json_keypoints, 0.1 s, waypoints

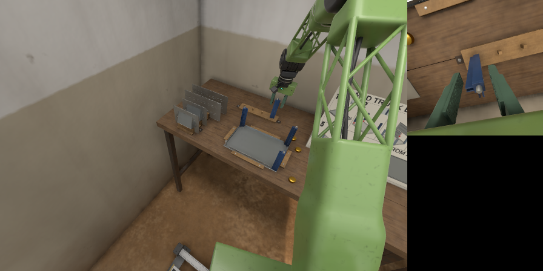R 883 70 99, 0 0 -100, 32 95 0, 44. Camera 17 217 706, 66 19 -73, 28 -96 0
{"arm": {"points": [882.6, 69.4, 218.7, 872.4, 39.4, 98.6, 892.9, 100.4, 98.9]}}

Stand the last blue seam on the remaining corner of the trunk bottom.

{"arm": {"points": [882.5, 69.3, 219.3, 879.4, 60.3, 99.3, 885.8, 79.3, 99.4]}}
